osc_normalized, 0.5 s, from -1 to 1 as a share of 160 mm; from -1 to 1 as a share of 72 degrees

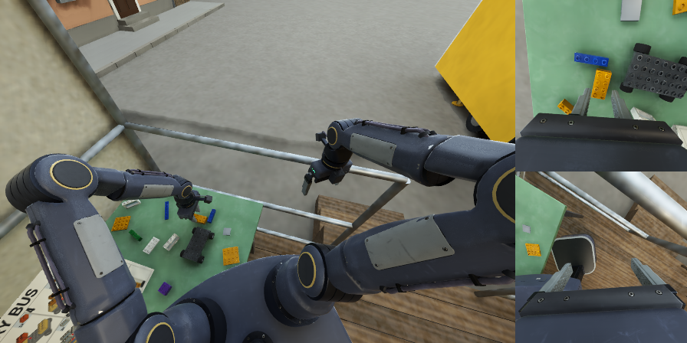R 291 -341 295, 0 0 -100, 0 -100 0, 110. L 462 112 55, 0 1 -100, -89 46 0, 38. Base. Camera 43 -26 805, 58 -21 -79, -34 -94 0

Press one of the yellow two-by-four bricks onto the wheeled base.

[0.000, 0.000, 0.000, 0.000, 0.000, 0.000, -1.00, -0.003, -0.033, -0.062, -0.002, 0.003, -0.073, 0.31, 0.000, 0.000, 0.000]
